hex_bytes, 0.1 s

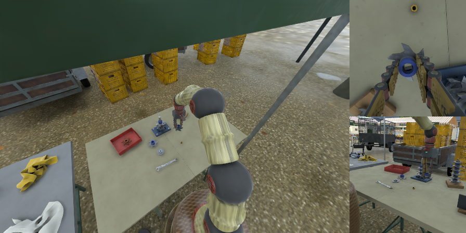R 32 764 640, -1 100 1, -91 0 -41, 32. Base. Camera 859, 0 71 70, 100 0 0

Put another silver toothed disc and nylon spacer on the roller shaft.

7E281F6E9800800800FFF800800800
